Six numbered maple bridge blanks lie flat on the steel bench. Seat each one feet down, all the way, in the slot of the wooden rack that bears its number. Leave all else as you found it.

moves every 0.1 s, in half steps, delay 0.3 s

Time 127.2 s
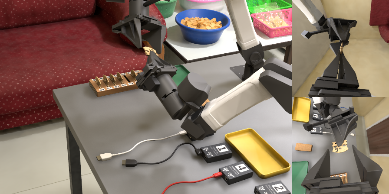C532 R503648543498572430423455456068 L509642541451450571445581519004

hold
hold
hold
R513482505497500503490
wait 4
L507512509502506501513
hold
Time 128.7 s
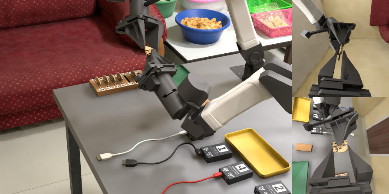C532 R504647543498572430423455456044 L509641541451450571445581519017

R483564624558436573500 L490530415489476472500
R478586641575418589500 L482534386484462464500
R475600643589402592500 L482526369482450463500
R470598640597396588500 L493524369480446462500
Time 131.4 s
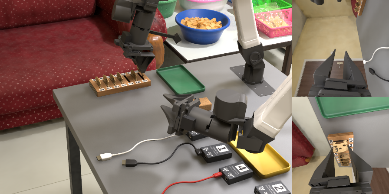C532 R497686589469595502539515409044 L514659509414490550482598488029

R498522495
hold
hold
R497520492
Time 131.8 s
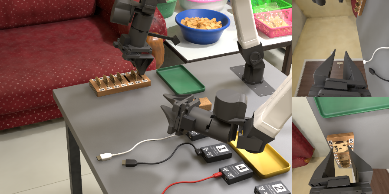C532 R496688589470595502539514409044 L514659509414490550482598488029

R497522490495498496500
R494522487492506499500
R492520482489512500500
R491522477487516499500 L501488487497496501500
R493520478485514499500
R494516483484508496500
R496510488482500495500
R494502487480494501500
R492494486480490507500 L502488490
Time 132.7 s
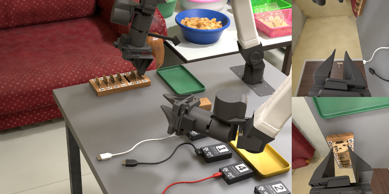C532 R496688589470595502537514408044 L514659509414490550482598488029

R486494486480484514500
R482496487478482519500
R479498488475486527500
R478500490472492534500
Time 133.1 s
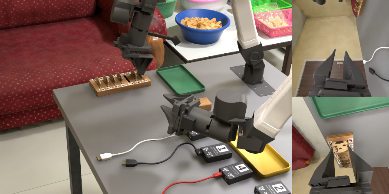C532 R496688589470595500536511407044 L514659509414490550482598488029

R485506494473500537500
R493510495476504536500
R503508499483502528500
R510506502488498519500
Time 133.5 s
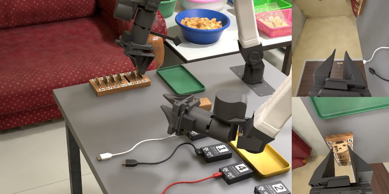C532 R497688590465593492538506408044 L514659509414490550482598488029

R513508501492498510500
R515510501497498503500
hold
hold
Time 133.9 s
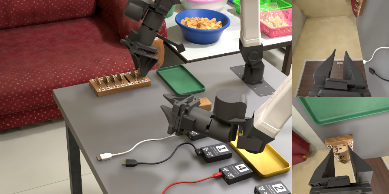C532 R497690590454587485537503407044 L514659509414490550482598488029

R513510501499498497512
hold
hold
hold
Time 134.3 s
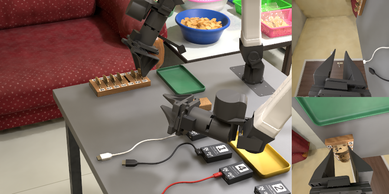C532 R498690590452586484537503407044 L514659509414490550482598488029

R510500502498498499506
R512472502
R518438503
R536404505
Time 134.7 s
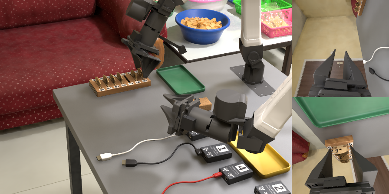C532 R498690590452586484537503407056 L514659509414490550482598488029

R552376509498498499500
R574380509497496501500
R599408506498496495500
R606442502499496491500
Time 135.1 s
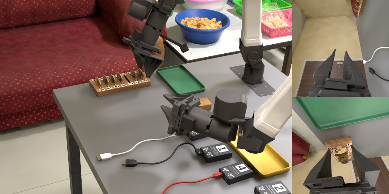C532 R501688590455588484537502407062 L514659509414490550482598488029

R595468498500496489500
R574486498499496491500
R555500497
R535504498
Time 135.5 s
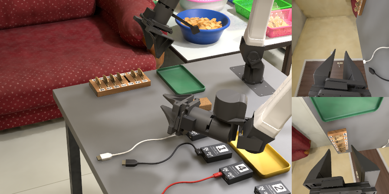C532 R508671592450585484536504407062 L514659509414490550482598488029

R522506498500498496500
hold
hold
hold
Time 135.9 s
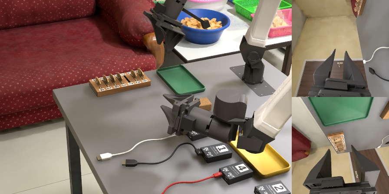C532 R515668591451586484537503407062 L514659509414490550482598488029

hold
hold
hold
hold
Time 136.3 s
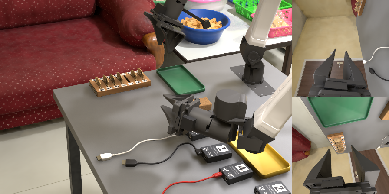C532 R516668591452586484537503407062 L514659509414490550482598488029

hold
hold
hold
hold
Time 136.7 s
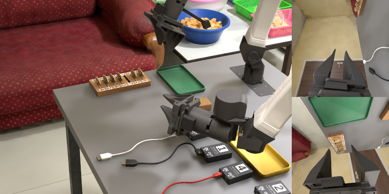C532 R516668591452586484537503407062 L514659509414490550482598488029

hold
hold
hold
hold
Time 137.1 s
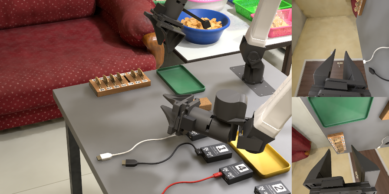C532 R516668591452586484537503407062 L514659509414490550482598488029

done
